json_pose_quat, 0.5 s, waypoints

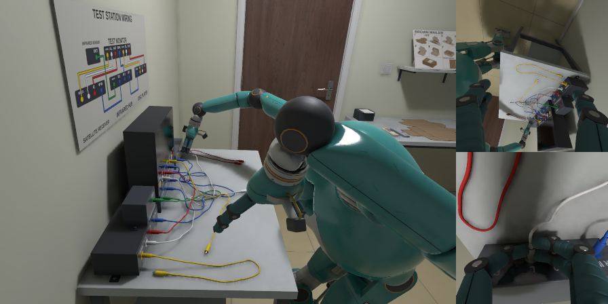R 627 -551 34, 32 8 -94, -7 100 6, 4, tips 0 -12 131, 12 8 130, -12 9 133. L 351 386 298, 12 -41 -90, 96 26 1, 126, tips 0 75 145, 12 -74 147, -12 -74 147. Base. Camera 418 820 613, -1 -92 -38, -100 0 4
{"right": {"position": [0.627, -0.551, 0.034], "rotation": [0.165, -0.027, 0.985, 0.035], "gripper": 0.004, "thumb": [0.000, -0.012, 0.131], "index": [0.012, 0.008, 0.130], "middle": [-0.012, 0.009, 0.133]}, "left": {"position": [0.351, 0.386, 0.298], "rotation": [0.176, 0.593, 0.775, -0.130], "gripper": 0.126, "thumb": [0.000, 0.075, 0.145], "index": [0.012, -0.074, 0.147], "middle": [-0.012, -0.074, 0.147]}, "base": [0.000, 0.000, 0.000]}

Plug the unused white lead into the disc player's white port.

{"right": {"position": [0.625, -0.551, 0.034], "rotation": [0.164, -0.028, 0.985, 0.036], "gripper": 0.019, "thumb": [0.000, -0.020, 0.129], "index": [0.012, 0.019, 0.130], "middle": [-0.012, 0.018, 0.130]}, "left": {"position": [0.350, 0.386, 0.298]}}
